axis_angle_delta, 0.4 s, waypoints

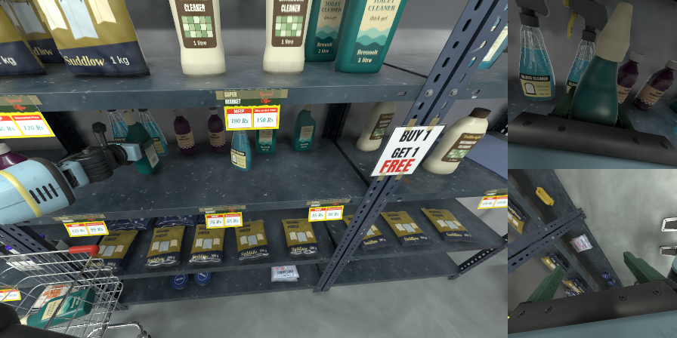R 273 -331 649, 49 20 -85, -87 9 -48, 110. L 688 514 1021, 97 9 -21, 9 -100 1, 55. Base. Head 10 39. Camera 176 15 1371, 76 14 -63, 17 -98 0

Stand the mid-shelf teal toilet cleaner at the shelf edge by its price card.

right position: 0.0 0.0 0.0
left position: -1.1 -14.6 1.1; rotation: 0.19 -0.42 0.89 11.2; gripper: 3.5
base: 0.0 0.0 0.0
